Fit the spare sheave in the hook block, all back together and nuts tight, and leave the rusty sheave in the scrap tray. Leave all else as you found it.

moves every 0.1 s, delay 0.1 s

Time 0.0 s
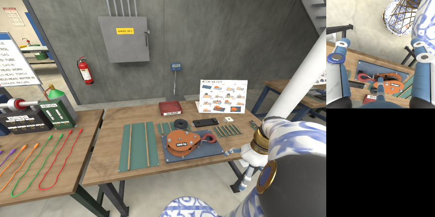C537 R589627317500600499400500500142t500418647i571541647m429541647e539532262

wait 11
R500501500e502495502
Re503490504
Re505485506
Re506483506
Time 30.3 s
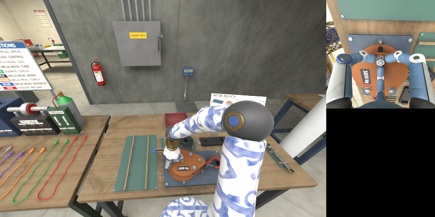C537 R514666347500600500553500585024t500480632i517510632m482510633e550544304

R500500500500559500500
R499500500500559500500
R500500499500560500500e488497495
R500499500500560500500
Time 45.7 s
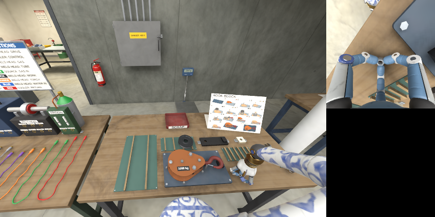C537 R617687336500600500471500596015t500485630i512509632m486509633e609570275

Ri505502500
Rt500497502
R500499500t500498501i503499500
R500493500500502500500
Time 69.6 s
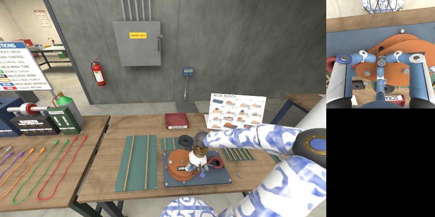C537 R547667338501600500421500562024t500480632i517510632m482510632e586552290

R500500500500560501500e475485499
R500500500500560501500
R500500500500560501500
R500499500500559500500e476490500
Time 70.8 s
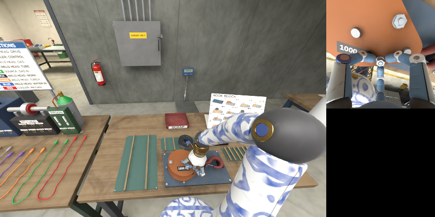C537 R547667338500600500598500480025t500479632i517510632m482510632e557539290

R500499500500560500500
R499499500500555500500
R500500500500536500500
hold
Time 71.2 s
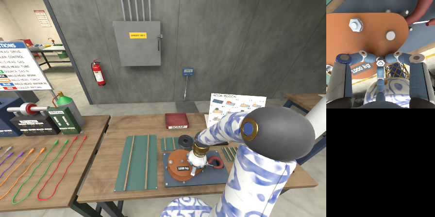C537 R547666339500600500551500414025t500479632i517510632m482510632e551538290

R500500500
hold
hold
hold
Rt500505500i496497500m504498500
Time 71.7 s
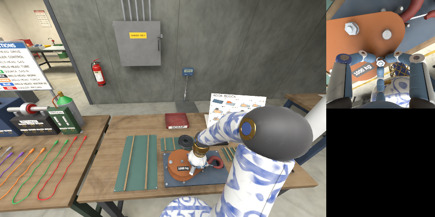C537 R547666339500600500547500412025t500479632i517510632m482510632e550538291

R500500500500498500500
R500500500500495500500i496497500m504498500
R500500500500493500500t500504500i496498500m504498500e505500499
R500500500500487500500t500504500i496498500m500501500
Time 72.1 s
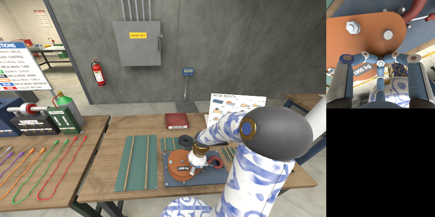C537 R547667339500600500551500414016t500484632i514508633m486508633e551538291

R500500500500478500500t500501500i500500499m499501500
R500500500500462500500t500501498i497498497m504498497
R500500499500448500500t500503497i494496495m508495495
R501499499500441500500t500505496i491494493m511494493e513502498
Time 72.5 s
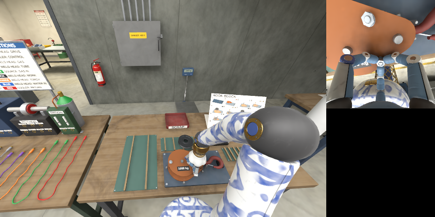C537 R547667338500600500583500444014t500485632i513508632m486508632e553538290

R501499500500441500500i491495494m509495494
R500499500500440500500m508496495
R500499500501440500500i492496495e517503498
R500499500500441500500
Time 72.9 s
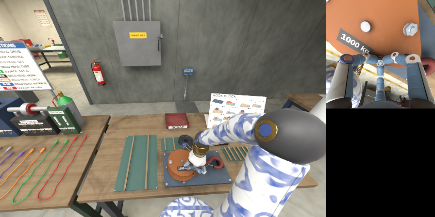C537 R547667338500600500596500529012t500485632i512507632m487507632e558539290

R501499500500441499500
R501499500500440500500e521507498
R501499499500440500500
R501499500500441500500e526510499
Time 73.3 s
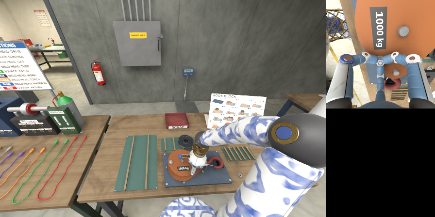C537 R547666338500600500537500593012t500485632i512507632m488507632e567541290

R501499499500440499500
R501499500500440500500e529514499
R501499500499441500500
R501499500500441500500e530519500
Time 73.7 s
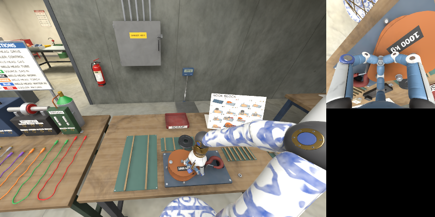C537 R547666339500600500451500587012t500485632i513507632m488507632e578546289

R501499500500441499500
R501499499500441499500
R501499500500441499500e527522501
R501499500500440500500i491494494m507495495
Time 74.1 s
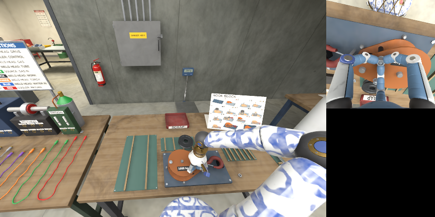C537 R547666338500600500402500518012t500486631i512507632m488507632e589554290

R502499500499440500500
R501499500500440499500
R501499500500440499500e519524502
R501499500500440500500
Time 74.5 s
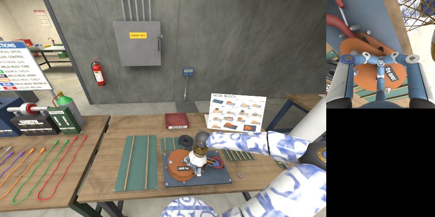C537 R547666339500600501424501435012t500486631i512507633m487507632e599564291

R501499500499445500500i492494494m508495494
R501499500500465500500m509495494
R501499500500487500500i493494494
hold
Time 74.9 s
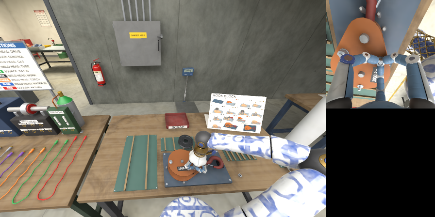C537 R547666339500600501479500402012t500486631i511507632m486507633e605572291

hold
R500500500500500500500
hold
hold
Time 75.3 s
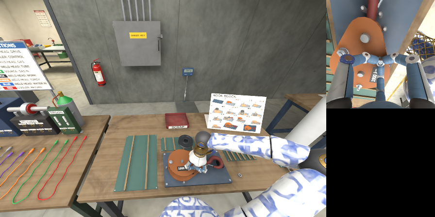C537 R547666339500600501480501402012t500486631i511507632m487507633e606572291

hold
R501499500500503500500t500504498i494495495m508496494
R501499500499507500500t500501499i497498498m504498498
R501499500499514500500t500499500i501500500m500499500
R501500500500523500500t500499500i501501500m499500500
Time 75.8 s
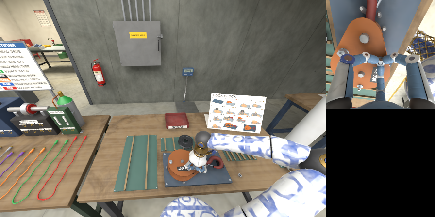C537 R547666339500600500476500403013t500486632i511507632m486508633e605572291

R500500500500538500500t500498500i502501500m499500500e491486498
R500500500500553501500t500497500m499500499
R500500500500559501500t500496500i504502500m497501499
R499500499500561500500e480477499
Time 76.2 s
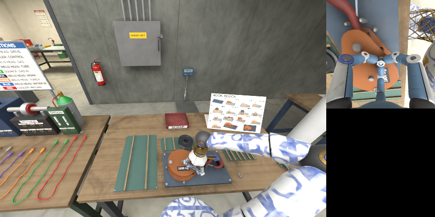C537 R547666339500600501430500428018t500484632i514508633m484510634e601566290

R499500500500560500500i503502499m498500499
R500500500500560501500i502502500m499500500
R500500500500560501500i501501500e476479498
R499500500500560501500t500499501
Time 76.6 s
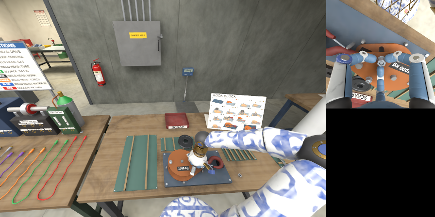C537 R547666339500600501401500511024t500481632i517510632m482510633e591556290

R499499500500559501500m501500500
R500499500500560501500e474482499
R500500500500560501500
R500500500500559500500
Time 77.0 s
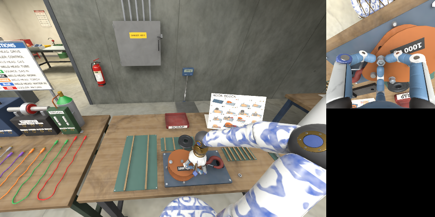C537 R547666338500600500447500585025t500480633i518510632m482510633e580547289

R500499500500560500500e475489499
R500499500500560501500
R501500500500560501500
R500500500500559500500
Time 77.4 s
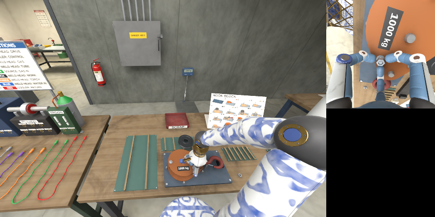C537 R547666338500600500533500595024t500480633i518510632m482510633e569542289

R499500500500559500500e482494501
R500499500500560500500
R500500500500560501500
R499500500501559500500
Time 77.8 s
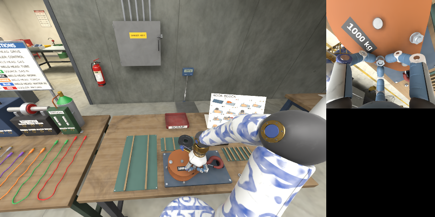C537 R547666338500600500594500534024t500480633i518510632m482510633e560539290

R500500500500559500500e487497500
R500499500500559500500
R500499500500560500500
R499500500500556500500
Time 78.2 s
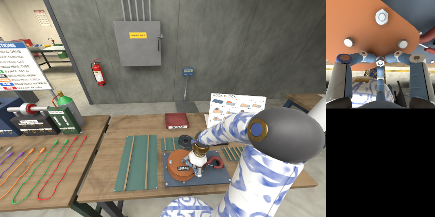C537 R547666338500600500585500448024t500480633i518510632m482510633e554538290

R500500500500535500500
R501500500500513500500
hold
hold
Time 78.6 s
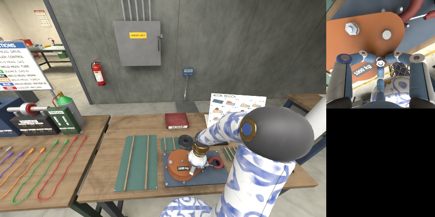C537 R547666339500600500546500411024t500480633i518510632m482510633e550538290

R499500500500498500500t500503500i498499500m502499500
R500500500500497500500t500505500i496498500m504498500
R500499500500496500500t500505500m504498500
R500499500500493500500t500504500i496498500m504498500
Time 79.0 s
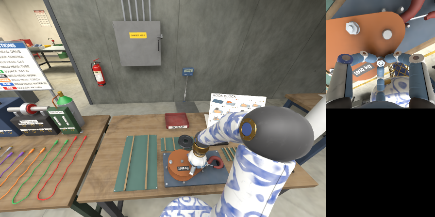C537 R547666339500600500548500412020t500482633i516509632m484509633e550538290

R500500500500486500500t500504500i496497500m502499500e506501499
R501500500500478500500t500499500i496497500m500500499
R501500500500462500500t500501498i498498498m504498497
R500500499500448500500t500504496i495497495m508496495
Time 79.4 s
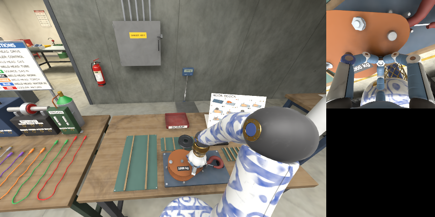C537 R547666339500600500565500424014t500485633i512507633m486508633e552538290

R500500500500442500500t500507495i493496493m510494493e513502500
R500499500500441500500m509495494
R500499500500440500500t500506497i493496495m508496495
R500499500500440499500e517503499
